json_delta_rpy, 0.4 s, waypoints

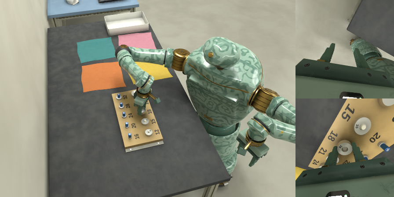R 469 -249 53, 3 -8 -100, 97 26 0, 41. L 460 300 153, -1 1 -100, -34 -94 0, 57. Base. Camera 1147 353 1078, -53 -44 -72, -64 77 0

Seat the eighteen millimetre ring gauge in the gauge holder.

{"right": {"position": {"x": 0.1, "y": -0.4, "z": -10.1}, "rotation": {"roll": -0.1, "pitch": 0.0, "yaw": 0.0}, "grip": 0.01}, "left": {"position": {"x": 0.0, "y": -0.1, "z": 0.0}}, "base": {"forward": 0.1, "left": 0.1, "turn_left": 0.0}}
